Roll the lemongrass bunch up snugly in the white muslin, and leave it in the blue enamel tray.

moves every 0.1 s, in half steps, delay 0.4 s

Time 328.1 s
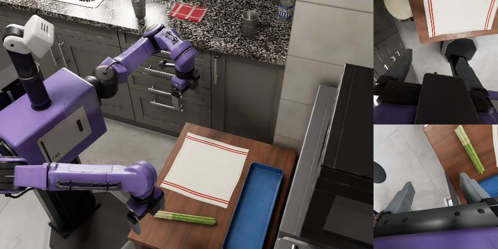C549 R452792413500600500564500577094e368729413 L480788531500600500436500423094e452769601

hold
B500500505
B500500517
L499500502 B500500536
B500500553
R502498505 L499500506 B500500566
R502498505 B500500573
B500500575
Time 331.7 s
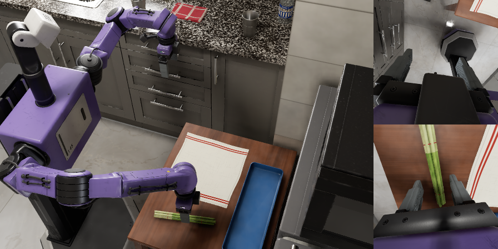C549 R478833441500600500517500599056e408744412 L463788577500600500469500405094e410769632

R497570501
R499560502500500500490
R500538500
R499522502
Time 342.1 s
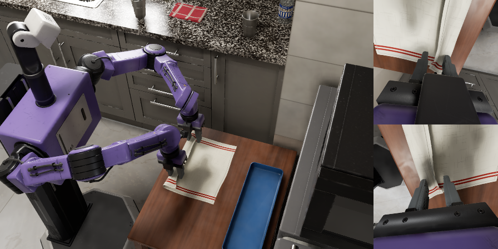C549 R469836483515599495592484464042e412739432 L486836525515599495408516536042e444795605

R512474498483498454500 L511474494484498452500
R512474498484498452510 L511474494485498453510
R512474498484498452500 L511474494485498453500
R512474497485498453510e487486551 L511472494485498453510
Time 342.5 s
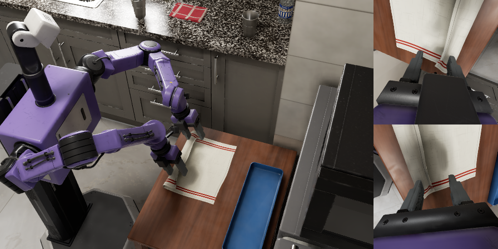C549 R471832483541590487584457467062e407730438 L488832524541590487415543532062e438795611

R514474497485498453500e498500540 L511472494484498452500
R515474500486498455500e509512525 L510474491485498454500
R513480501490498467500e521524492 L508482492488500467500
Re533538453 L504488495
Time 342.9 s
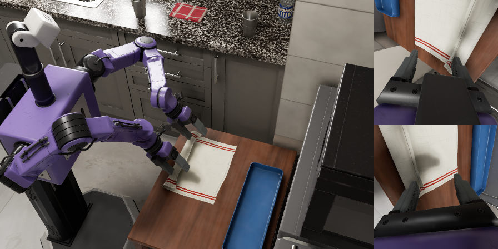C549 R473828482563575480570434474082e403725449 L490828524563575481430566527082e434794615

Re543552420
R501500498499500497500e544562412
Re539570412
R503500499498500490510e531562442 L503502499499500493510
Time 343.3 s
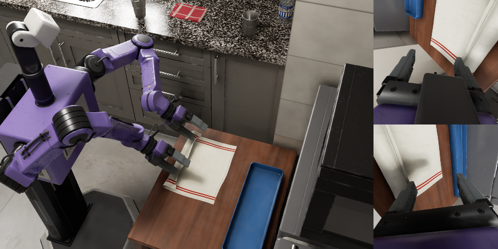C549 R475824482578557476554418480082e406728449 L491824522579557476447582520082e431794618

R507502499492498477500 L505502498493498480500
R509502499490498472500 L506502496490498472500
R506502501492498477500 Le501490503
Le511470500
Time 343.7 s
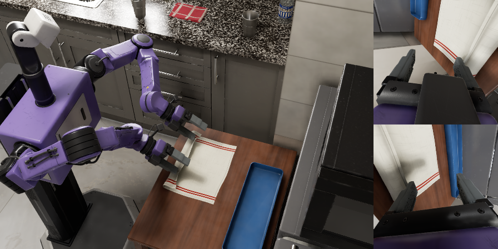C549 R475824482579556476552417480087e412738436 L491824522579556476448583520082e431794618

L501498498e520454500
Le520452500
Le519456497
Le517458496
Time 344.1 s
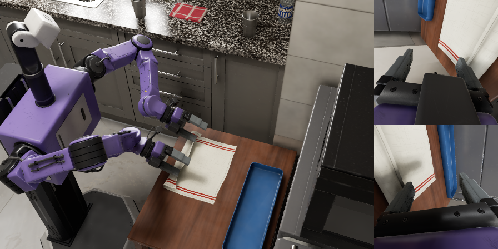C549 R476824482586544474542410484092e414740439 L492824522586544474458590516092e431794618

Le515462495
Le515458495
Le516456494
Le516454494
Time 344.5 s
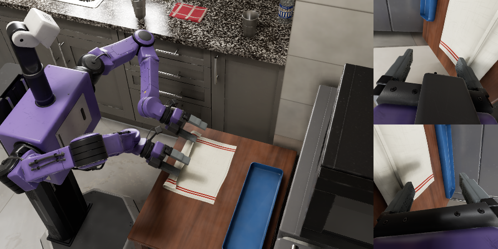C549 R476824482586544474541410484092e414740439 L492824522586544474459590516092e434787618

Le517452492
Re501500498 Le516450487
Le516448483
Le517444481
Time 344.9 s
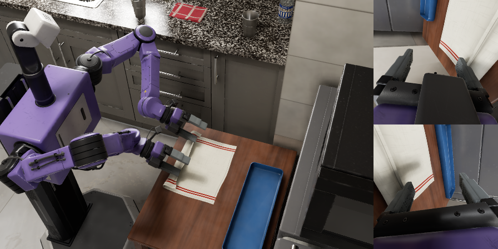C549 R476824482586544474541410484092e414740439 L492824522586544474459590516092e436780617

Le517440475
Le517430475
Le518424464
Le517416455
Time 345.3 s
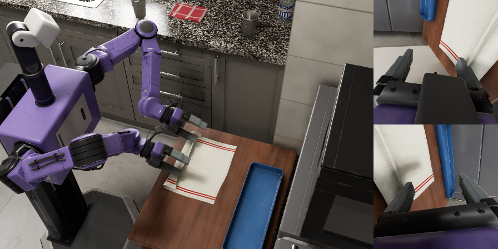C549 R476824482586544474541410484092e414740439 L492824522586544474459590515092e439772615

L500500500e516410448
Le513404438
Le509400428
Le506398415
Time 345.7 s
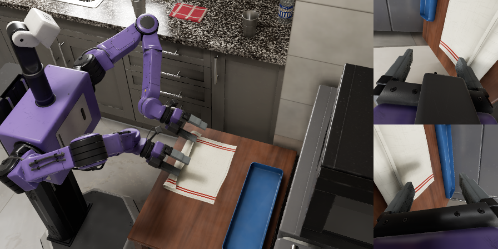C549 R476824482586544474541410484092e414740439 L492824522586544474459590515092e442760610

Le499400404
Le493402393
R500500500500500496500 L502500501500500496500e496424396
R501504498494500482500 L503502499494498482500e516478426
